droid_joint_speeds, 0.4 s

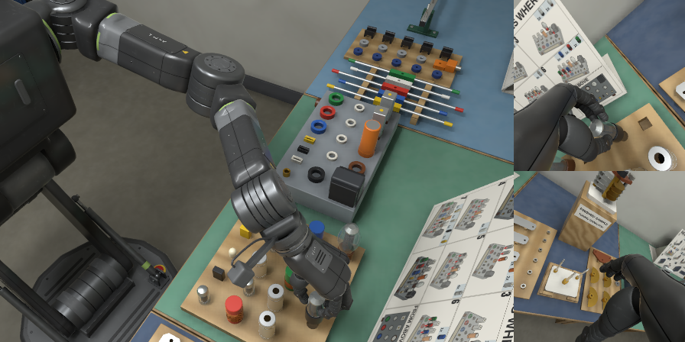R joints 116 75 -90 116 -104 85 -128, 444 -353 247, 0 0 -100, 98 -19 0, 96, tips 15 -12 123, 21 106 124, 4 106 125, -13 107 122, -28 104 102. L joints 81 10 -71 57 43 -73 51, 678 59 89, 0 0 -100, -100 -8 0, 20, tips 16 -27 124, 23 -61 125, 6 -64 125, -10 -41 58, -21 -40 52. Torso joints 301. Base. Camera 773 -259 807, -35 54 -77, 84 54 -1

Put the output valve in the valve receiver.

[0.00, 0.00, 0.00, 0.00, 0.00, 0.00, 0.00, 0.00, 0.000, 0.000, 0.000, 0.000, 0.000, 0.000, 0.000, 0.000, 0.000, 0.000, 0.000, 0.000, 0.000, 0.000, 0.000, 0.22, 0.02, 0.03, 0.02, 0.16, -0.18, -0.07, 0.95, -0.002, -0.005, -0.003, 0.000, 0.004, 0.000, 0.000, 0.003, -0.001, 0.000, -0.002, -0.003, -0.001, -0.002, -0.003, -0.001, 0.000, 0.000, 0.000]
